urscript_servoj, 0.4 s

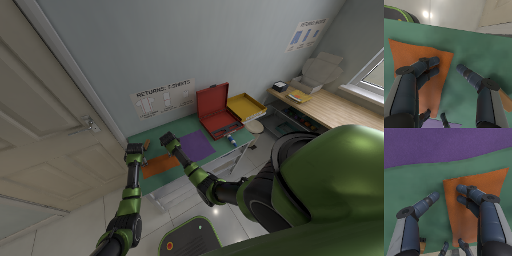R joints -15 16 83 -12 -65 -161, 612 -103 799, -5 0 -100, -100 5 5, 32, tips 0 -25 145, 12 24 147, -12 24 146. L joints -16 19 80 -14 -65 -157, 621 85 799, -6 0 -100, 99 8 -6, 32, tips 0 25 145, 12 -24 147, -12 -24 147. Torso joints 612. Base. Camera 105 -34 1615, 59 -29 -75, -43 -90 0
servoj([-0.2536, 0.2876, 1.4562, -0.2061, -1.1282, -2.8052]) # right
rq_move(190) # right
set_thumb([0.000, -0.025, 0.145]) # right
set_index([0.012, 0.024, 0.147]) # right
set_middle([-0.012, 0.024, 0.146]) # right
servoj([-0.2869, 0.3316, 1.3957, -0.2474, -1.1322, -2.7381]) # left
rq_move(191) # left
set_thumb([0.000, 0.025, 0.145]) # left
set_index([0.012, -0.024, 0.147]) # left
set_middle([-0.012, -0.024, 0.147]) # left
set_torso([0.612])
set_base([0.000, 0.000, 0.0000])

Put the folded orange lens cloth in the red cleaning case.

servoj([-0.2550, 0.2735, 1.4697, -0.2073, -1.1266, -2.8030]) # right
set_thumb([0.000, -0.026, 0.145]) # right
set_middle([-0.012, 0.024, 0.147]) # right
servoj([-0.2893, 0.3172, 1.4127, -0.2488, -1.1333, -2.7357]) # left
rq_move(190) # left
set_base([0.000, 0.000, -0.0002])
